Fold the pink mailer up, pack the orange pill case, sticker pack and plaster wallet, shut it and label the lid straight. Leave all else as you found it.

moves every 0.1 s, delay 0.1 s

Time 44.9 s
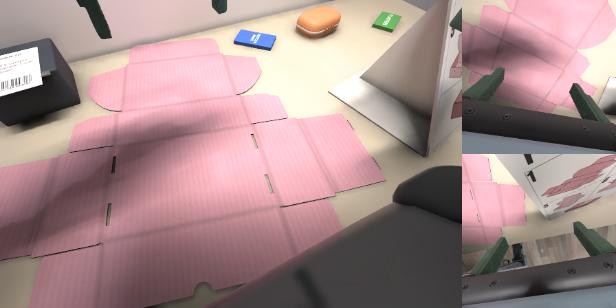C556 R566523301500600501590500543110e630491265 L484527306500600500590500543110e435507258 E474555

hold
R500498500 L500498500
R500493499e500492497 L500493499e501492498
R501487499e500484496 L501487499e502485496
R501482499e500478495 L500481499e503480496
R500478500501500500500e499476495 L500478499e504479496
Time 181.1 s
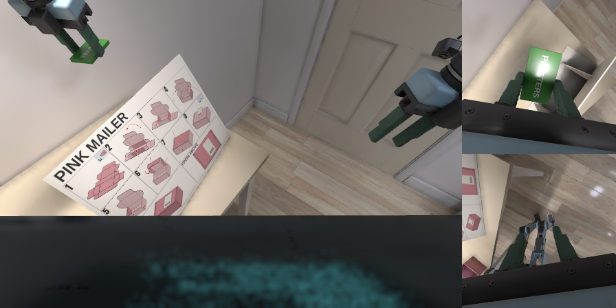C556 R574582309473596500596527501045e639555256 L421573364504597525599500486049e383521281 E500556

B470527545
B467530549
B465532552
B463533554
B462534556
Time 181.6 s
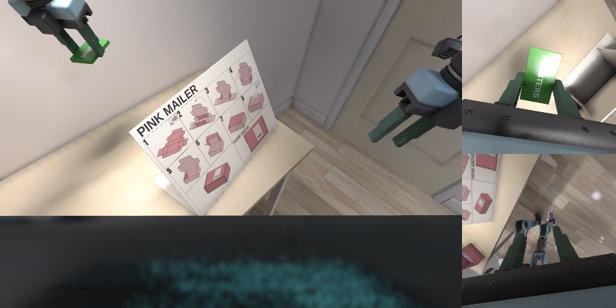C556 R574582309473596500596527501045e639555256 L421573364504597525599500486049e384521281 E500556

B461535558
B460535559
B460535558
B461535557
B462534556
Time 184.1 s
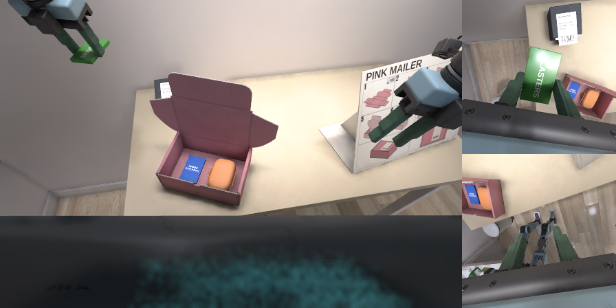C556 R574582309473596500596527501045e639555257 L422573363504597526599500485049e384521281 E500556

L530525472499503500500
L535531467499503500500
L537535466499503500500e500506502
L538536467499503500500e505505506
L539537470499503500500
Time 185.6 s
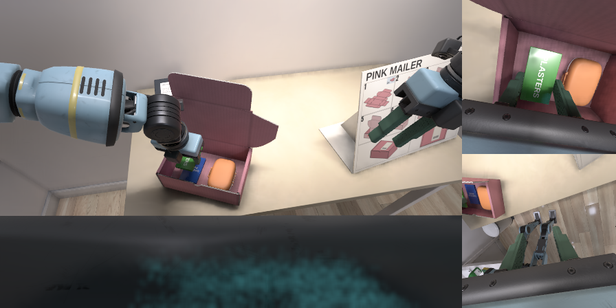C556 R574582309474596500596526501045e639556257 L472636331506598521596500474049e404544298 E500556

L500528500
L500519500
L500514500
L500507500
hold
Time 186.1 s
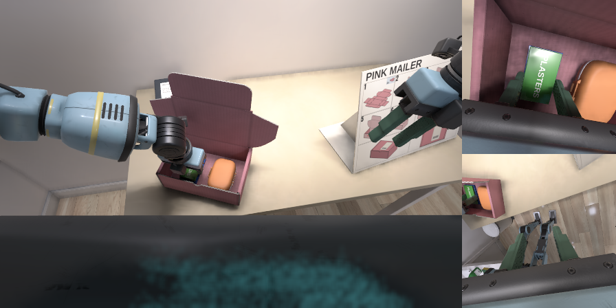C556 R574582309474596500596526501045e639555257 L472648332506598521596500473049e407554298 E500556

hold
L500500500500500500513
hold
L500500500
hold
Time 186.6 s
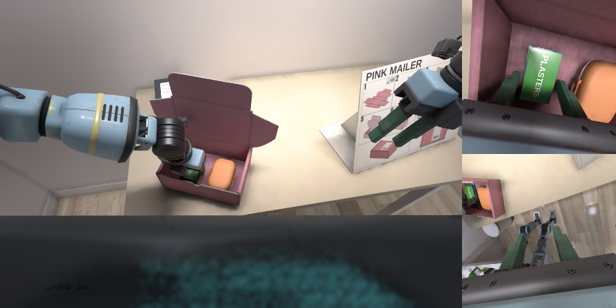C556 R574582309474596500596526500045e639555257 L472649331506597522596500473062e407554298 E500556

R498500500501499500500 L500497500
R488500501503491500500 L500485499e498488501
R475500503505482499500 L499470498e494478500
R462500505508474499500 L498456498
R454500506511468499500 L496447498500501500500
R452500505512466498500 L491448499500506498500
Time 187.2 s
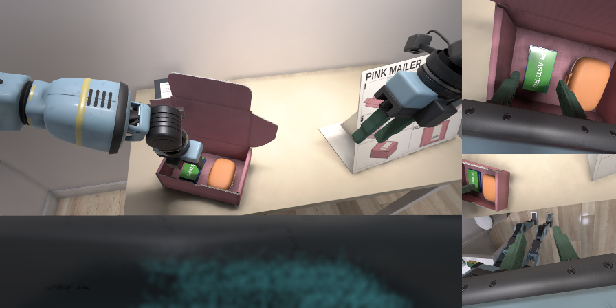C556 R563582310474597501593525526045e634559265 L471636331506597522596500473062e403546298 E500556

R452500505511466498500 L485455500501513495500e469474482
R453500505510467499500 L480464502501520491500
R456500505510470499500 L478470504501525489500
R464500505509475499500 L477473505502526489500
R472500504507480500500 L477475504502526489500
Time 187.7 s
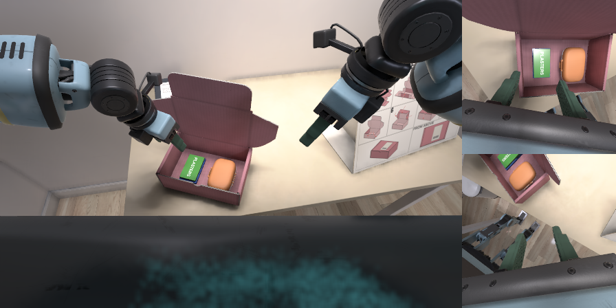C556 R538582313476597505559510580045e616563284 L463613331524595519584489447062e386535286 E500556

R479501502505485500500 L477475504502526489500e474510474
R489500501502492500500 L476474504502527489500e479518477
L474474503502528489500e484523481
L471472503502529488500e490519487
L470471502502531487500
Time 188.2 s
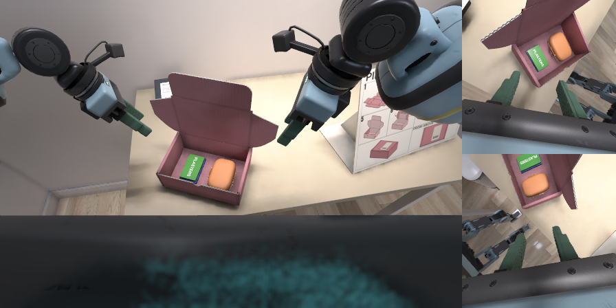C556 R528582314475597507539504592045e608563290 L449598334549587505545479413062e372542273 E500556

L474472502503528488500
L480479501502521490500
L489489501501512495500
L496497500
L500500500500501500500
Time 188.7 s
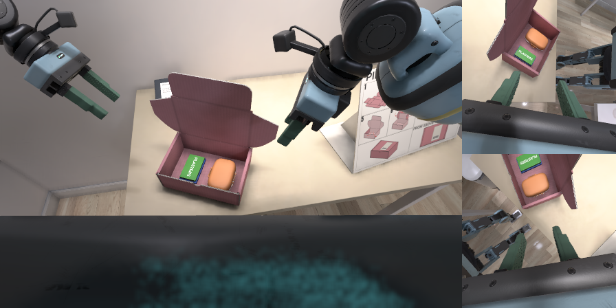C556 R528582314475597506539504592045e609563290 L436586334562576483501478403062e372545272 E500556

hold
hold
R500501500
R500506500e500506502 L500507500e500512502
R500515500499500500500e500517506 L500516500499500500500e499530504
R500523501498500500500e499529510 L500525500498500500500e497545505
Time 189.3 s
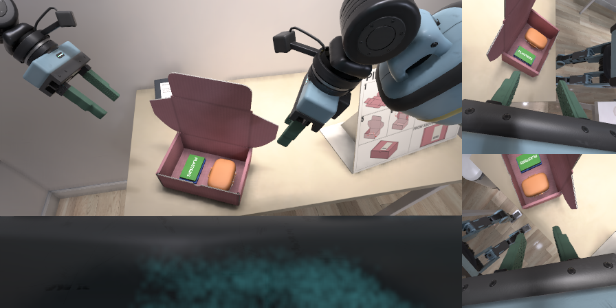C556 R528583314475597507539504592045e609564289 L436586334562576483500478402062e372546272 E500556

R500525501e498533511 L500526500e497548504
R500525500e498532510 L500525500e498545503
R500521500e498529509 L500521500e498540503
R500518499e498526509 L500518500e499535503
R500517500e498524509 L500516500e499532503
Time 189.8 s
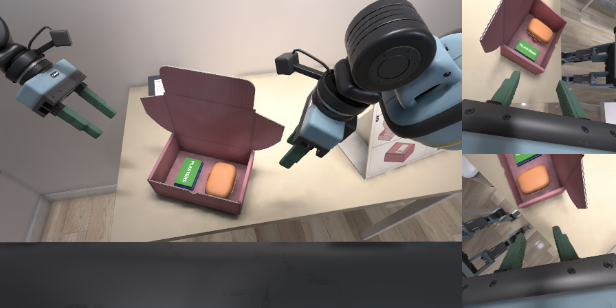C556 R528585303475597505539506592045e608568283 L436588323562576481500476403062e371558263 E500556

R500518500e498524508 L500517500e500532503
R500518500501500500500e498523507 L500517500e501532503
R500516500e498521507 L500516500501500500500e501531503
R500516500e498521507 L500516500e502533503
R500515500501500500500e498520507 L500514500501500500500e503533504
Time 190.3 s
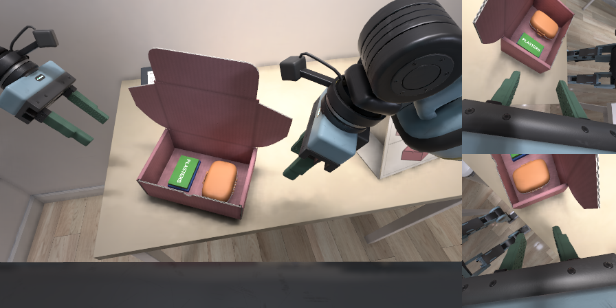C556 R528581296475597506539505592045e607568280 L436584316562576482500477403062e371562258 E500556

R500509500e498515507 L500509500e504529505
L500502500e505517504
Le503506502
hold
R500502500
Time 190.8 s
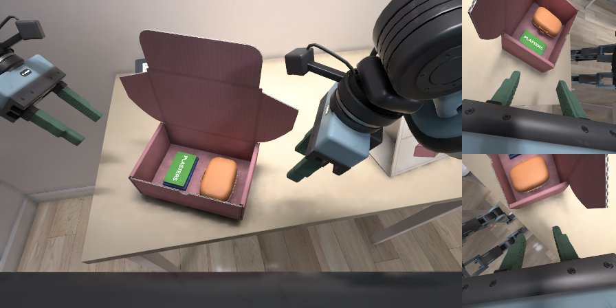C556 R528576293475597507539503592045e606566280 L436579313562576483500478402062e373566257 E500556

hold
R497502500500500500525 L501501504501500500508
R488507500500499499500e496492505 L502502518501500498500
R478512501500497499500e492484510 L504503534502500495500
R471516503501493497500e484482515 L506505550503500491500
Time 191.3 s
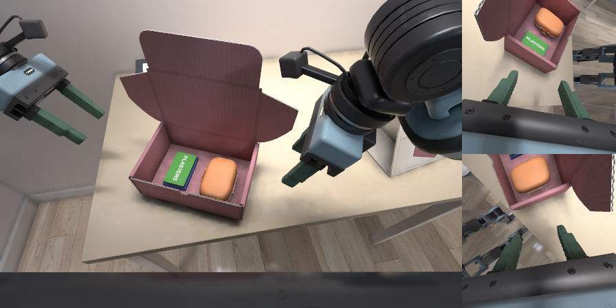C556 R526578293475597507538503592066e605565281 L437580316563576484500479402070e374567259 E500556

R469519504501490496500e477485516 L506505559505500487500
R473518506501492497500e478493512 L506502557508500481500
R480516507501496499500 L507499551511500477500
R488511504 L509498544511500478500
R496504501500499500500 L510498536509499481500
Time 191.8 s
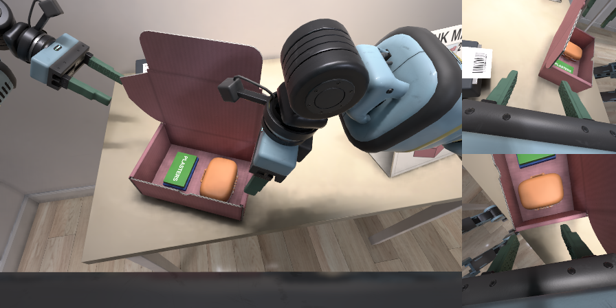C556 R512587295480598505527500596070e595560287 L440581344582556490495491401070e391568275 E500556

L507499521505499489500
L503499508
hold
hold
R500513500 L509501497500502500500
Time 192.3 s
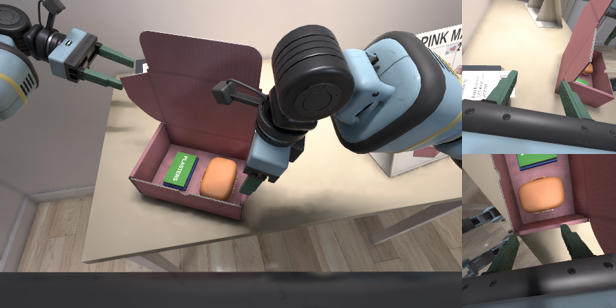C556 R510588296480598505526500597070e594560288 L443581355591541495494500400070e400567281 E500556

R500525500 L518501494500504500500
R500523500 L522500493500504500500
R500515500 L520500492500504500500
R499510500 L510501488
R500509499 L499500484
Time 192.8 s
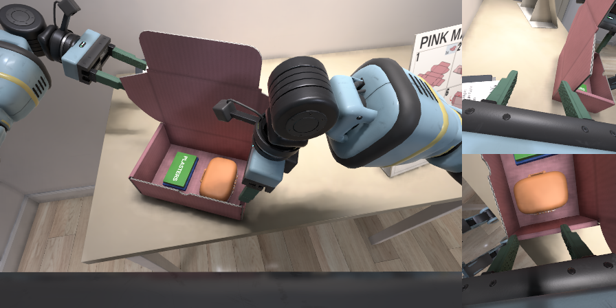C556 R510597296480598506526500597070e595565286 L451581352590541490488500401070e402570281 E500556

L496500482500501499500
L499501481500502499500
L504501480500504500500
L508500480500506500500e493505492
L514500480499508500500
